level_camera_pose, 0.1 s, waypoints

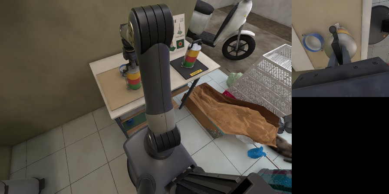R -90 508 572, 0 100 1, 61 0 -80, 14. Base. Camera 719, 0 84 54, 100 0 0
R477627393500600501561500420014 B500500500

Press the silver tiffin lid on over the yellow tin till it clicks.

R478627393500600499560499420000
